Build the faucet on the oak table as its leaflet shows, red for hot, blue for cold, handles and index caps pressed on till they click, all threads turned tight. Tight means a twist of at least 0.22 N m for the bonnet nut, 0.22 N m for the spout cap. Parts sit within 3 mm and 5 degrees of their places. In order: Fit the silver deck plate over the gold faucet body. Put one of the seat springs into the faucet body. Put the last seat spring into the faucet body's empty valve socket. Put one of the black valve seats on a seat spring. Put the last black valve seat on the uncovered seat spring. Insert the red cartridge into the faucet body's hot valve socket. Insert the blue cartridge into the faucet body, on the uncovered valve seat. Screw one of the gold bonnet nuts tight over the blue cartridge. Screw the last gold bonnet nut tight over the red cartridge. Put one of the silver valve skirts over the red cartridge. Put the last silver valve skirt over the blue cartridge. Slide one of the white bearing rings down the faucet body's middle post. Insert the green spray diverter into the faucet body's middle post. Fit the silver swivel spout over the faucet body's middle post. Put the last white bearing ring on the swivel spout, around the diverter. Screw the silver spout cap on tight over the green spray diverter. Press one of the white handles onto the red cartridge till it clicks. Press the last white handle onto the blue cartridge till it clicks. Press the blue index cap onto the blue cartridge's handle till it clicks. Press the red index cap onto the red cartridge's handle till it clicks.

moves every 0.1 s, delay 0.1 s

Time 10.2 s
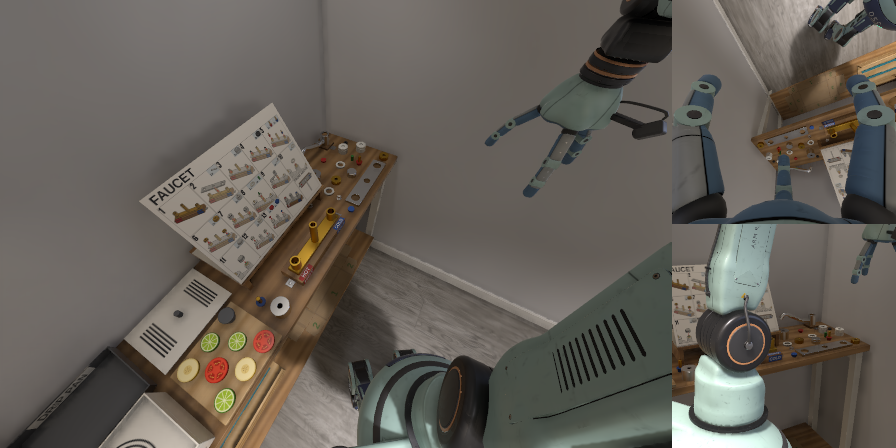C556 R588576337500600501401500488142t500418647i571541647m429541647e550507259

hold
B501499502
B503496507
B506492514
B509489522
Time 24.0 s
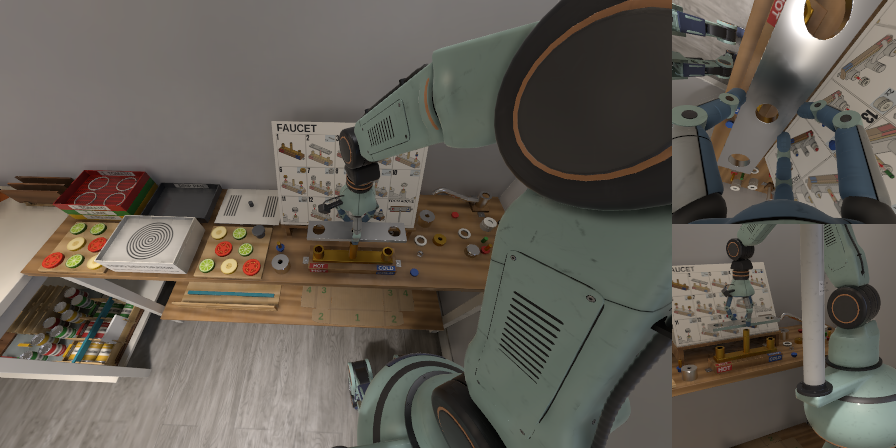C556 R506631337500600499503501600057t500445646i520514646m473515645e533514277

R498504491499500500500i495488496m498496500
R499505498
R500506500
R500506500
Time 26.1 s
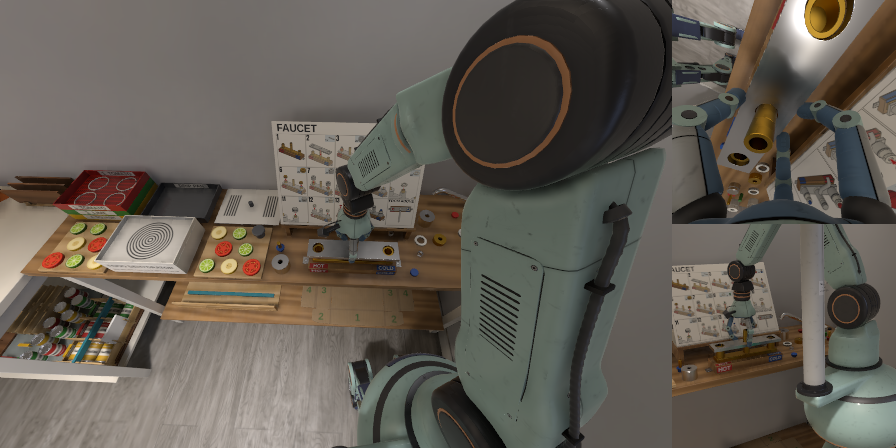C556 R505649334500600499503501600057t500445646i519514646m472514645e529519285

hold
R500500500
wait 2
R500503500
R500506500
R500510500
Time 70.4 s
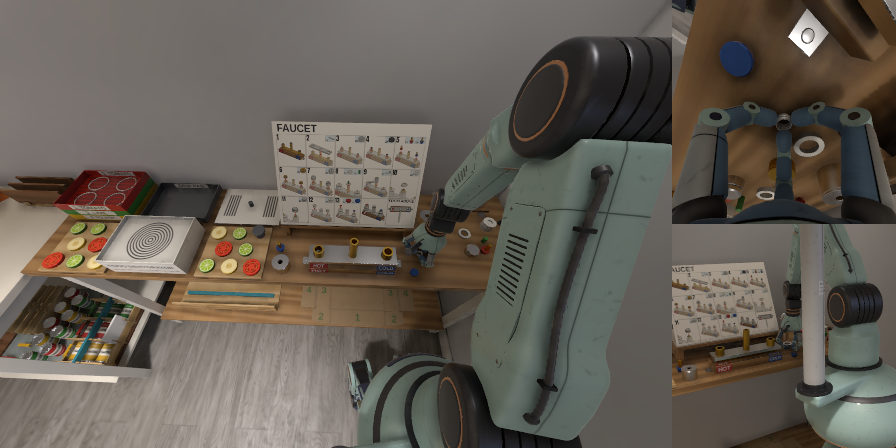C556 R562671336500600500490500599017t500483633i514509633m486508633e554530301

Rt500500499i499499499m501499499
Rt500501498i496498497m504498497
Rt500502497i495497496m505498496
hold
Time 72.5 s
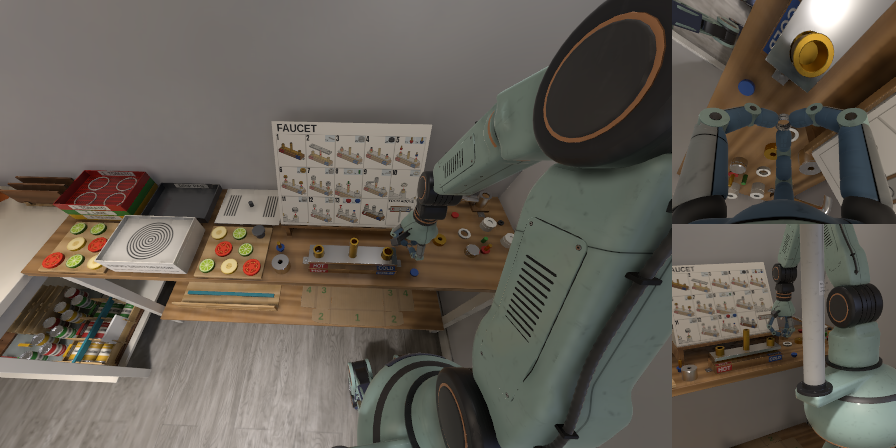C556 R547652333501600501490500599014t500484632i513507632m488507632e546518286

R469489494
R477494495
R486498496
R493500498
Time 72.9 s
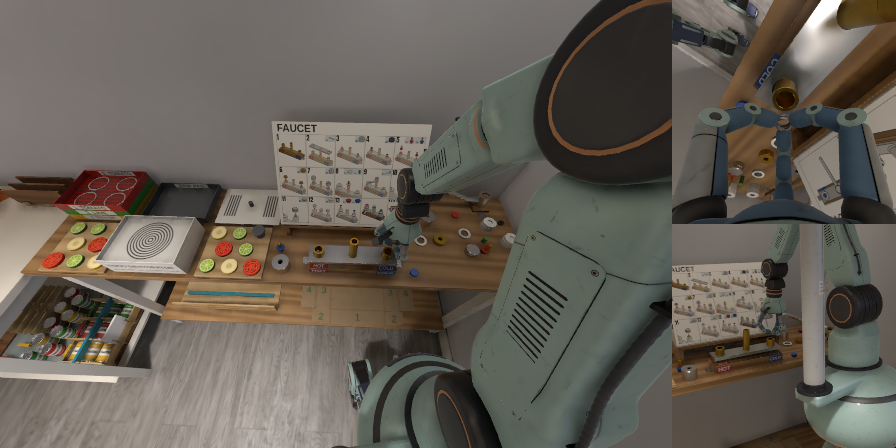C556 R535648330500600501489499599014t500484632i513507632m488507632e542515280

hold
hold
hold
R498501499
R495501497
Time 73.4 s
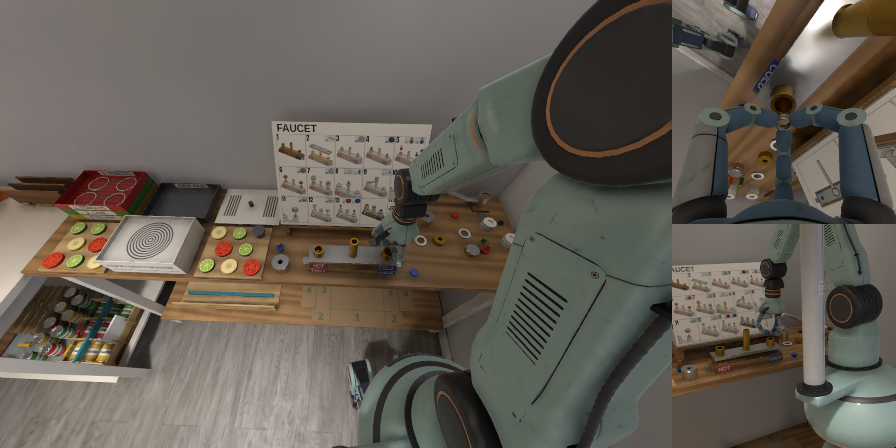C556 R534648330500600500489499599014t500484632i513507632m488507632e541515280

R494501496
R495502497
R498504499
R500507500
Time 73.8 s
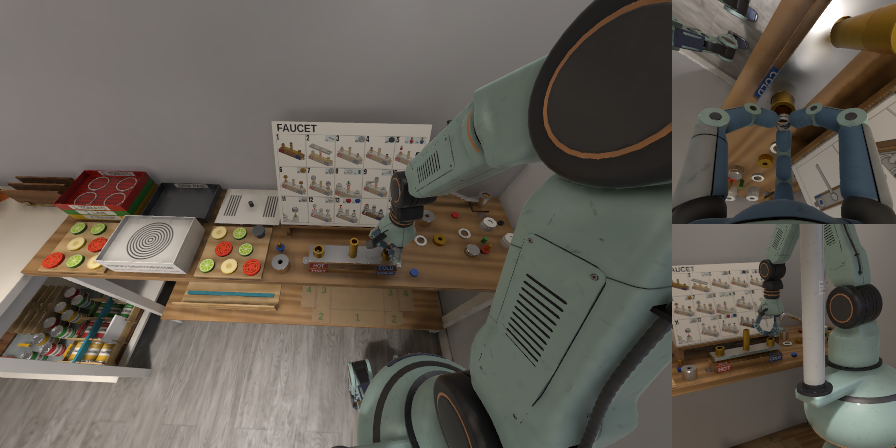C556 R532649329500600500489499599014t500484632i513507632m488507632e540515280

R501506500
R501504499
R501502500
R500501502
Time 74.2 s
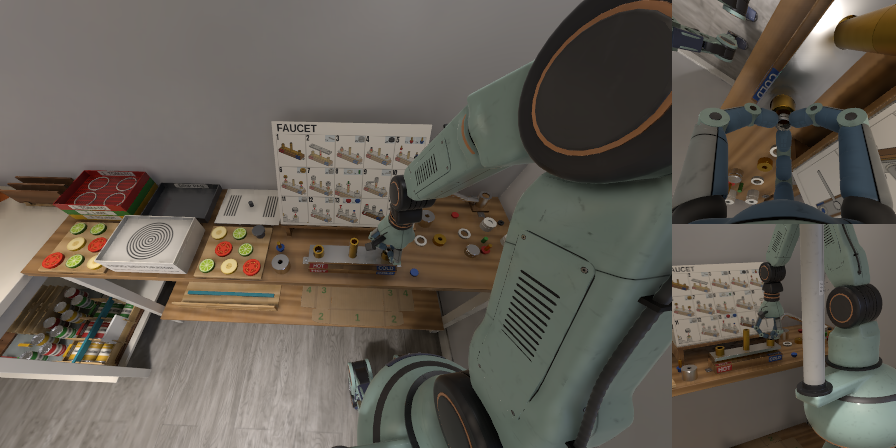C556 R532651328500600500489499599014t500484632i513507632m488507632e540516281

R499501502i496497497m503498498
R498501501
R497501499
R498501498
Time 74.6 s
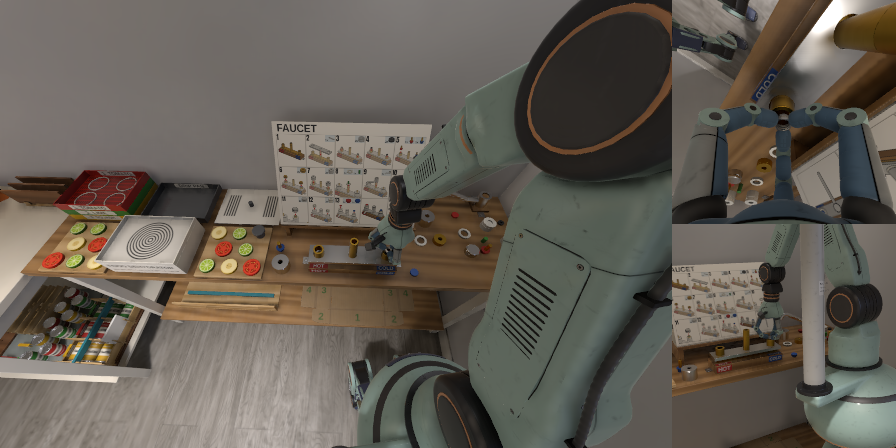C556 R531652329500600500489500599014t500484632i513507632m487506632e540516282

R500501498
R502501499
hold
R501500501
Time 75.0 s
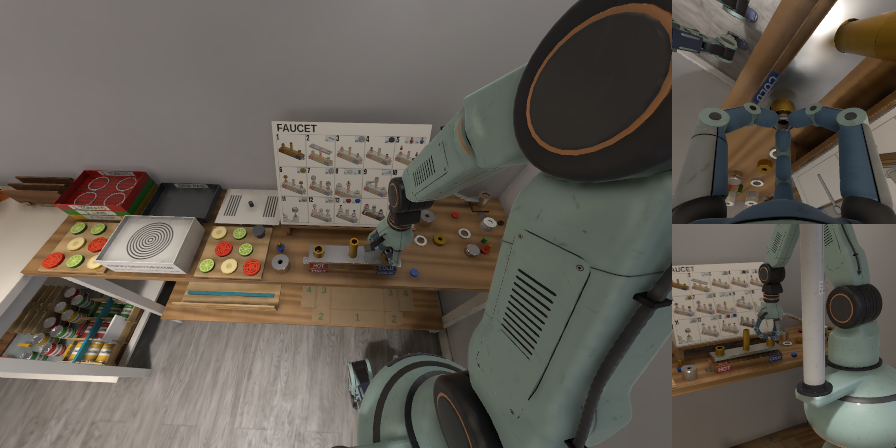C556 R531652328500600500489499599014t500484632i513507632m487506632e540516282

R500501501
hold
hold
Rt500502499i497498498m502499499
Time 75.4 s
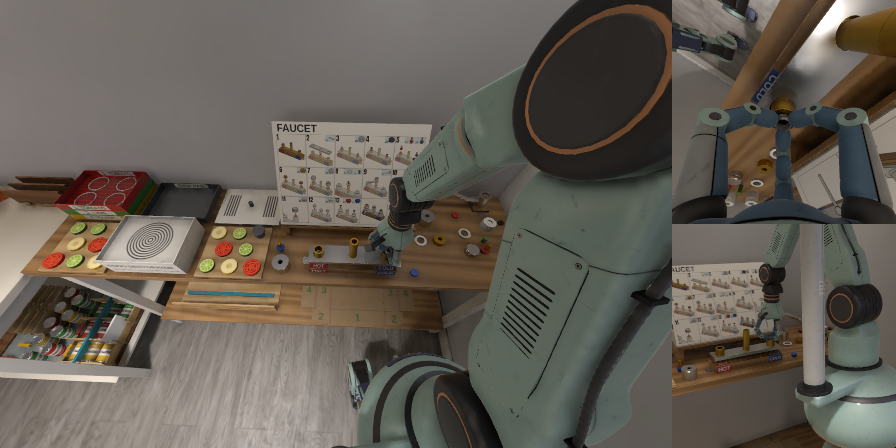C556 R531652328500600500489500599014t500484632i513507632m487506632e540516282

Rt500501500i499499500m501500500
Rt500499500i501501500m499501500
Rt500496500i503502500m497502500
Rt500494500i504503500m496502500
Ri504502500m496502500
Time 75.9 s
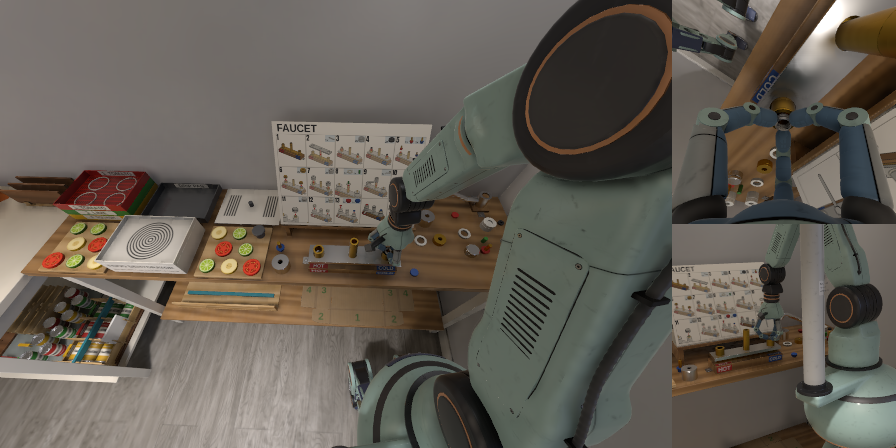C556 R531652328500600500489499599017t500483632i514508632m486507632e540516282

hold
hold
hold
R500498500
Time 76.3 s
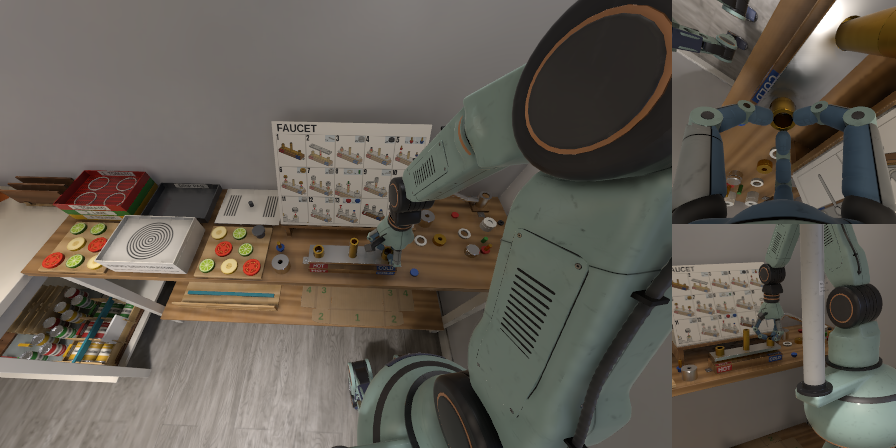C556 R531652328500600500489500599025t500478632i518510632m483509632e540516282

R500494500
R500490501i501501500m499501500
R500488500
R500489500i501501501m499502501
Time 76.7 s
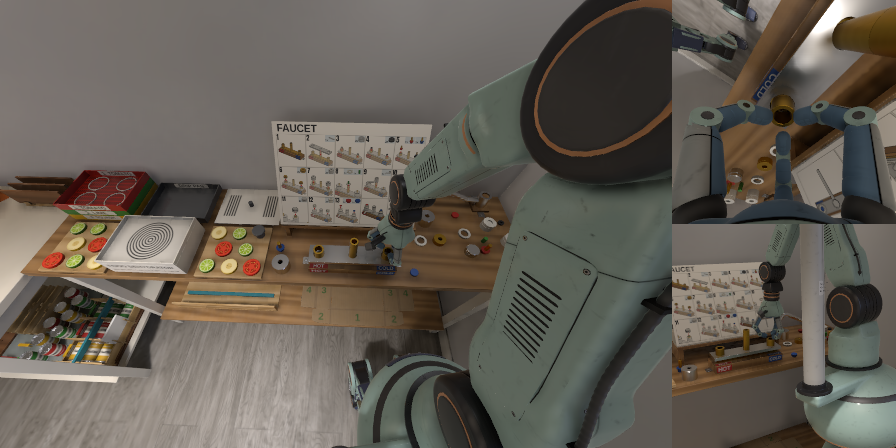C556 R531650328500600501489499599026t500478632i518510632m482509632e540515280

R500492500
R500496500
hold
hold
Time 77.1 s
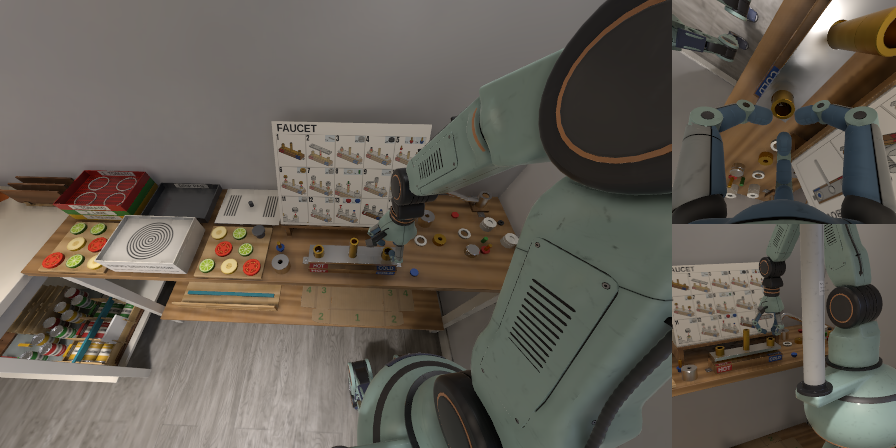C556 R531646328500600500489499599028t500477632i519511633m481511633e540514277

R500497500
R500494500
R500493500
R500494500
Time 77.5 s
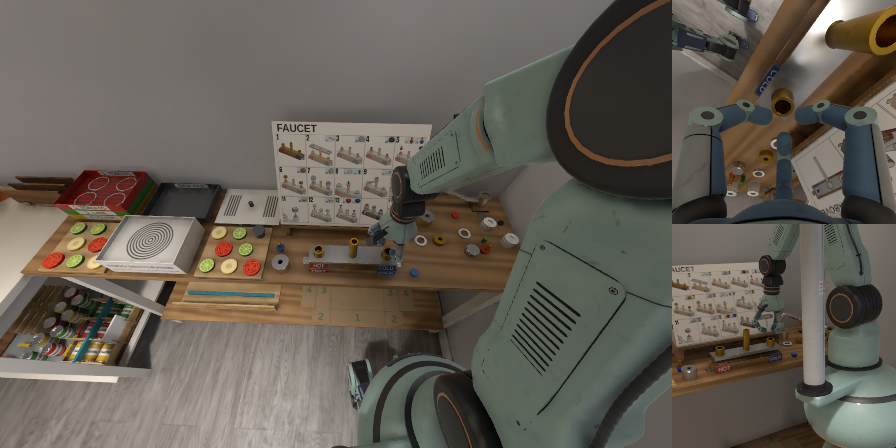C556 R531644328500600501489499599028t500477632i519511633m481511633e541513276

hold
R500499500
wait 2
Rt500480508i494497502m505497502
Rt500481509
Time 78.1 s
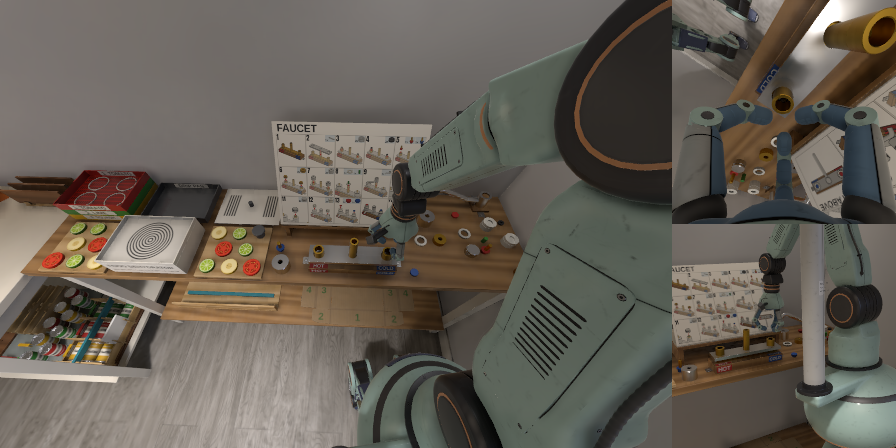C556 R531643328500600500489499599028t500477632i519511633m481511633e541513275

Rt500478507m505497501
Rt500477503i494497501m505497501
Rt500476502i494497501m505497501
Rt500480501i494497501m506497501
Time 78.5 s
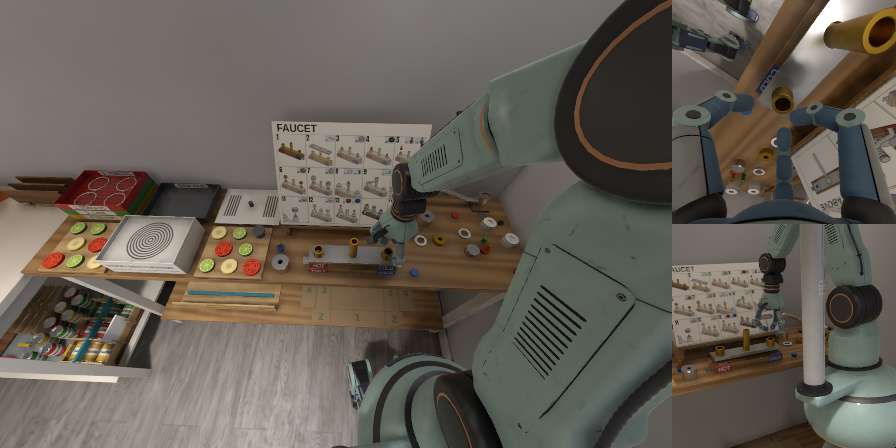C556 R531643328500600500489499599037t500451642i513508635m487508635e541513275

Rt500484501i495497501m506497501
Rt500486500i495496501m506497501
Rt500486499i495496500m505496500
Rt500486498i494497500m506496500
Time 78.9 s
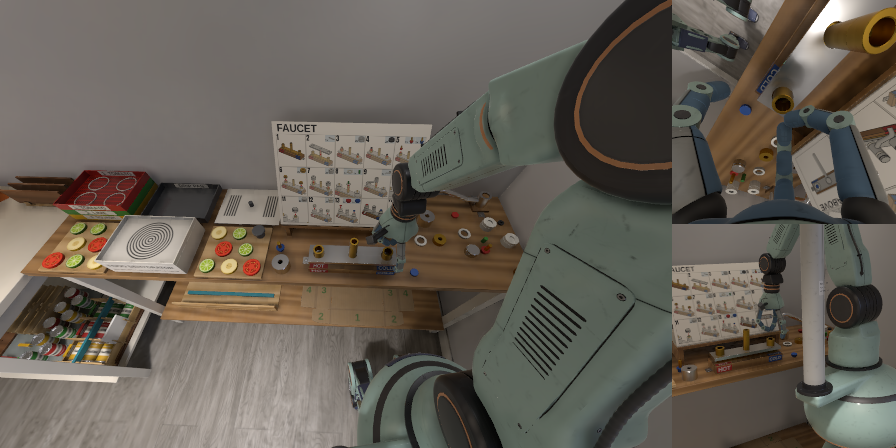C556 R531643328500600500489499599044t500427643i507504637m493505637e541513275

Rt500487497i494497500m506497500
Rt500488497i494498500m506498500
Rt500498502i493498500m506498500
Rt500495498i495499500m506498500
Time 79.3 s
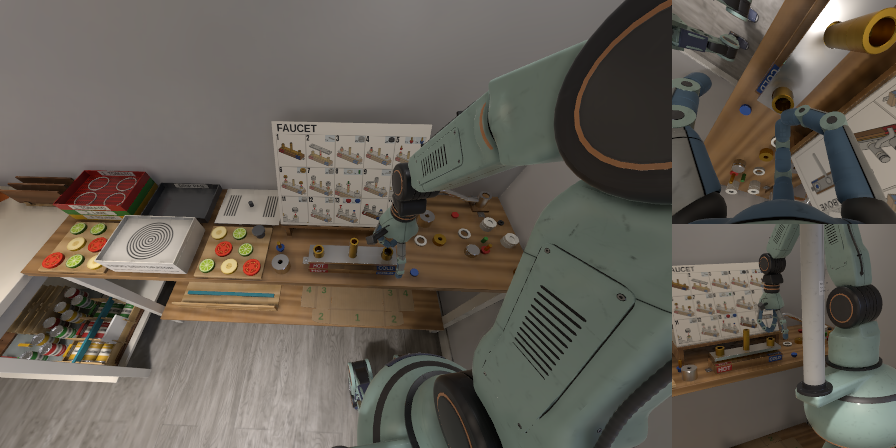C556 R531643328500600500489499599052t500410640i506501640m494502640e541513275

Rt500495498i496500501m505499501
Ri496500501m504500501
Rt500498499i496500500
Rt500498499
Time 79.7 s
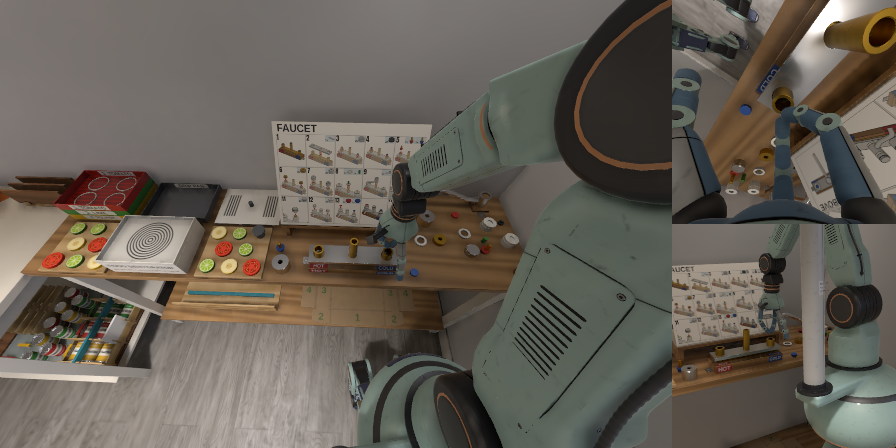C556 R531643328500600500489499599057t500403639i506501645m494502644e541513275

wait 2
Rt500498499
Rt500498499
Rt500497499
Rt500497499
Rt500496498
R501499501t500498499
R505495506505499500500t500501500
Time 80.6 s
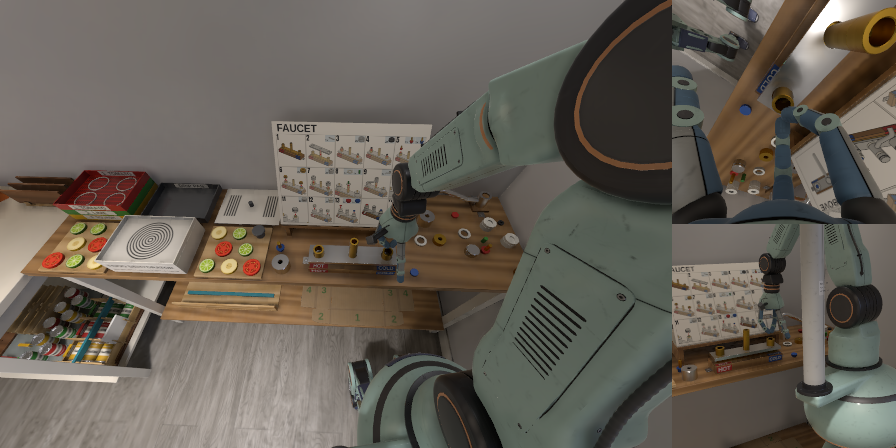C556 R531643328500600500489500599062t500397635i506501645m494502645e541513275

R509490511511497500500
R514486514515496499500
R519485515516495498500t500499499
R522483517517494496500
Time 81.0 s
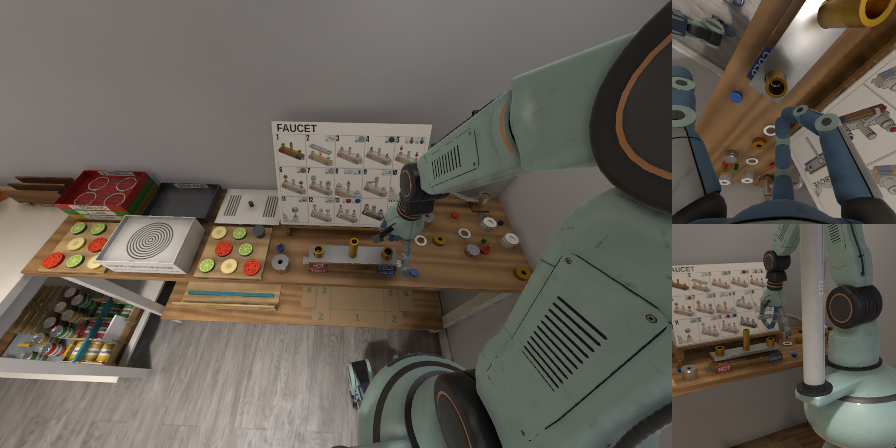C556 R535639333500599514485486598061t500398636i506501645m494502645e542510269

R526482519519493495500t500498499
R529482519519493494500
R533482520520492493500
R536483521519492493500
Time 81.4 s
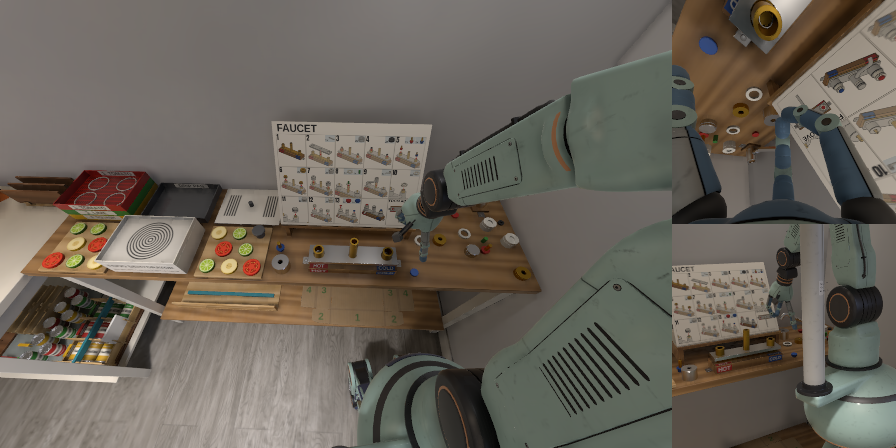C556 R546631342503591541474462589062t500396634i506501645m494502645e545508261

R540484523519493494500
R542485525518493496500t500501500
R542488526517493499500
R541493529517493504500
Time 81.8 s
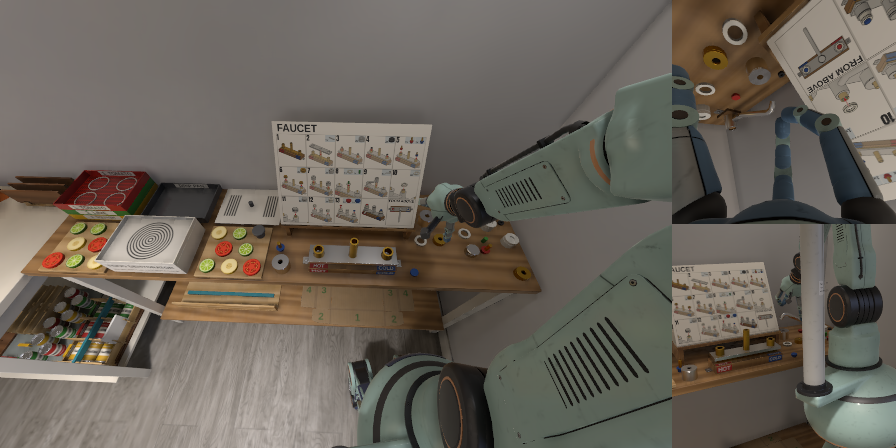C556 R562624353504576565461442571062t500396635i506501645m494502645e547508261

R539498532517492509500
R534505534515492515500t500500501
R528511533513493520500
R519516531511493522500
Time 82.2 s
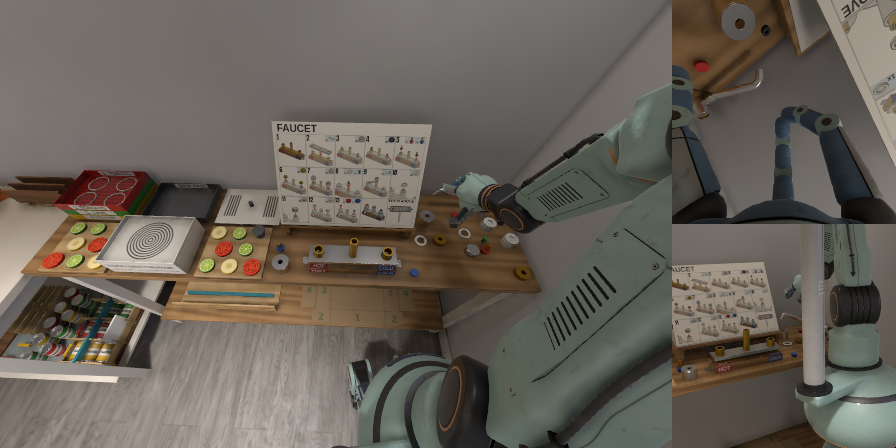C556 R578623367487558580462422550062t500396634i506501645m494502645e560514276

R512519529509493523500
R506522527508494523500
R502522524506495521500
R499521521505496519500
